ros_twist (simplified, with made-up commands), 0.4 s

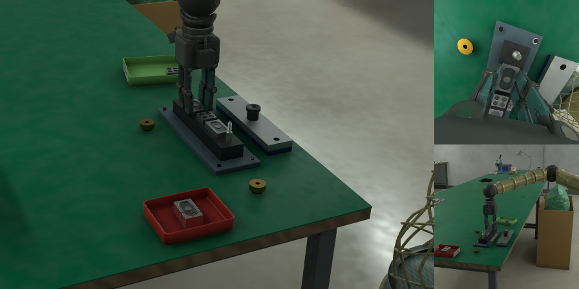R 803 -60 64, 0 0 -100, -97 -24 0, 32. Base. Camera 1086 1313 716, -21 -86 -47, -98 21 4

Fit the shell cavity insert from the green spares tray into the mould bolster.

twist: {linear: {x: 0.000, y: 0.000, z: -0.001}, angular: {x: 0.00, y: 0.00, z: 0.00}}
gripper: {position: 0.044}
cmd_vel: {linear: {x: 0.000, y: 0.000}, angular: {z: 0.000}}
